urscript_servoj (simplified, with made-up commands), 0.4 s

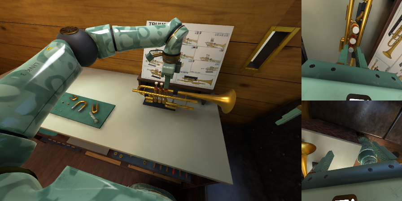R joints 90 79 -66 125 -130 133 -122, 360 -360 240, -1 0 -100, -87 -50 1, 110. L joints 105 12 -95 71 -116 108 -67, 548 46 202, 0 0 -100, 100 -2 0, 21. Torso joints 331. Base. Head 15 48. Camera 145 20 525, 65 17 -74, 26 -97 0
right: servoj([1.5692, 1.3777, -1.1486, 2.1821, -2.2652, 2.3223, -2.1267])
right: rq_move(0)
left: servoj([1.8369, 0.2104, -1.6654, 1.2430, -2.0176, 1.8825, -1.1721])
left: rq_move(206)
set_torso([0.331])
set_base([0.000, 0.000, 0.0000])
set_head([0.2610, 0.8387])

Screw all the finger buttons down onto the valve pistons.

right: servoj([1.5710, 1.3763, -1.1485, 2.1813, -2.2661, 2.3249, -2.1278])
left: servoj([1.8369, 0.3404, -1.6645, 1.3309, -2.0312, 1.8887, -1.1823])
set_head([0.2580, 0.8394])
